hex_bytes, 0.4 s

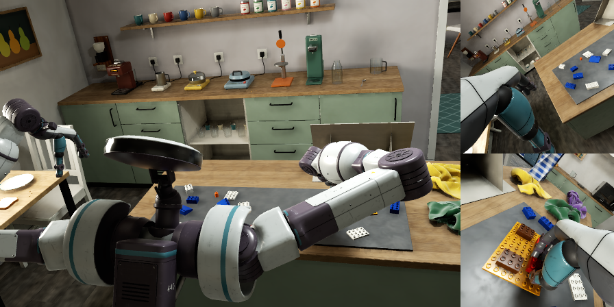R 332 922 1374, 1 100 1, 100 -1 -8, 25, tips 21 35 153, 34 80 154, 9 81 154. L -627 567 1293, 0 100 0, -28 0 -96, 119, tips 21 14 152, 30 -130 154, 6 -130 154. Base. Camera 962, -5 42 90, 99 13 0

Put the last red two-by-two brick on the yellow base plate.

8018037B4800800800C377CC65C88581B8E484180D8D484A800800800800800800000800800800800800800800800800800800800
